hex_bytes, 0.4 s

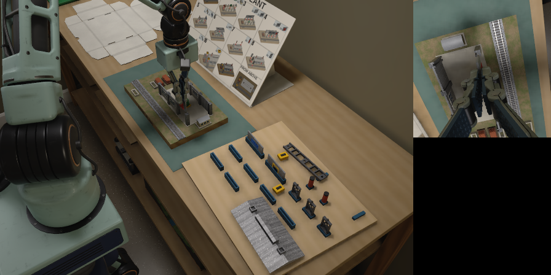R -89 754 870, 0 100 0, -84 0 -54, 2. Base. Camera 871, -2 73 68, 100 2 0

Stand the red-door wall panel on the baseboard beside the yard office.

80880185A800800800FFF800800800
